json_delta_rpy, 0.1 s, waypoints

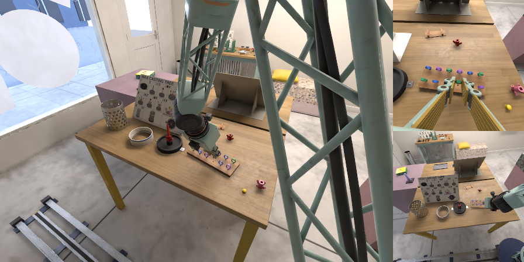R 667 146 84, 40 -30 -87, -61 -79 -1, 21. Base. Camera 67 212 651, 80 1 -59, 2 -100 0

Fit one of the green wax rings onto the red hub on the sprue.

{"arm": {"position": {"x": 3.9, "y": 4.5, "z": 14.0}, "rotation": {"roll": -0.2, "pitch": 0.2, "yaw": 0.1}, "grip": 0.00}, "base": {"forward": 0.1, "left": 0.1, "turn_left": 0.0}}
